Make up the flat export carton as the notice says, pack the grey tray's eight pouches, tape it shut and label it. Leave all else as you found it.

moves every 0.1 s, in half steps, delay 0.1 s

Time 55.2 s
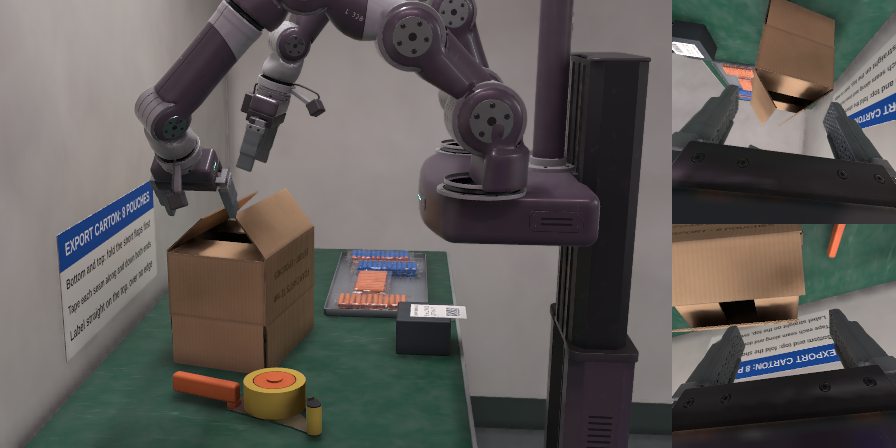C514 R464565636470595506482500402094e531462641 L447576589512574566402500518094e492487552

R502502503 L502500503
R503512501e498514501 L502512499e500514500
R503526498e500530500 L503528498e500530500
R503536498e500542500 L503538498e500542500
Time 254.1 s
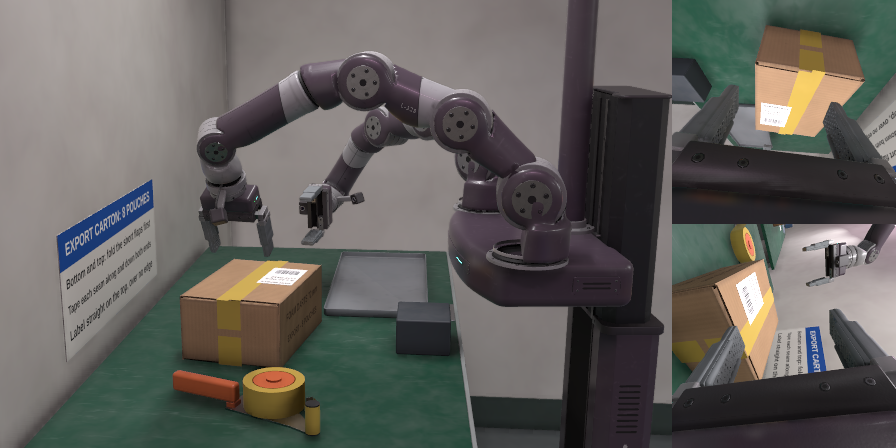C514 R486610714473510404497400491094e533558730 L459602624511591540404500528094e515523588

hold
hold
hold
hold
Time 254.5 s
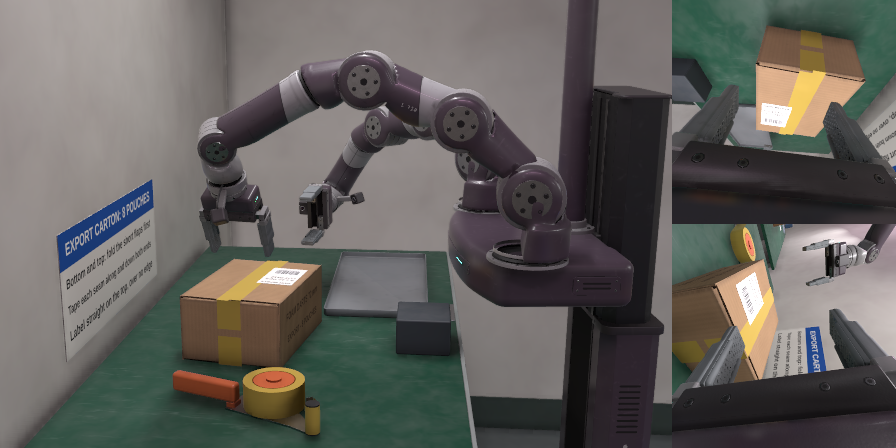C514 R486610714473510404497400491094e533558730 L459602624511591540404500528094e515523588

L503498497
hold
hold
hold
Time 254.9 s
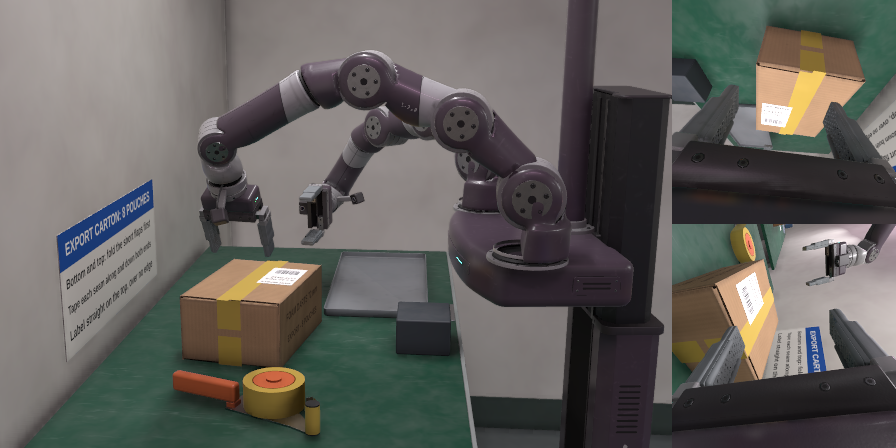C514 R486610714473510404497400491094e533558730 L459602623511591540404500528094e515523588

hold
hold
hold
hold
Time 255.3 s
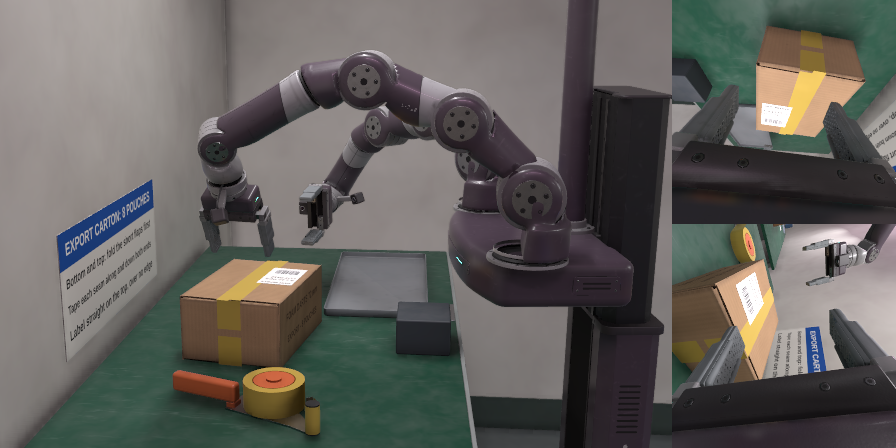C514 R486610714473510404497400491094e533558730 L459602623511591540404500528094e515523588

done
